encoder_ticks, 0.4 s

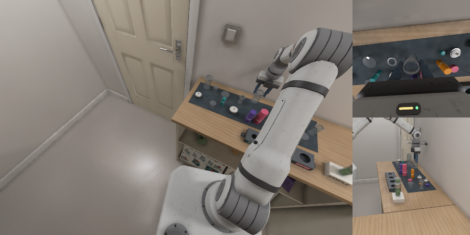R joints 17 43 82 0 55 -1, 661 -177 978, 0 0 -100, -28 -96 -1, 44. Torso joints 549. Base. Camera -6 166 1569, 55 12 -83, 22 -98 0
2236,2541,2980,2052,2670,2040,44,549,0,0,2048

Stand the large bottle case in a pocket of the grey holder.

2265,2443,3014,2052,2733,2052,39,549,0,0,2048
